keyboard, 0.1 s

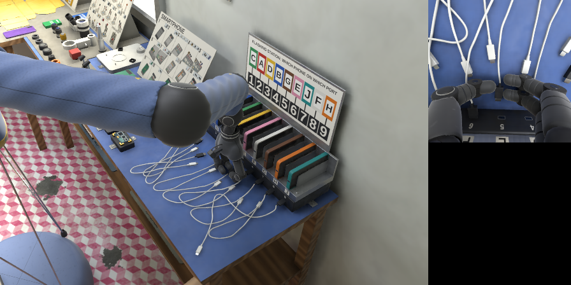R 65 998 977, 2 100 3, -56 -1 83, 13, tips 0 -18 158, 15 16 160, -15 17 159. Base. Camera 1001, 1 66 75, 100 -1 0

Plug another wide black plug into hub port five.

> z7
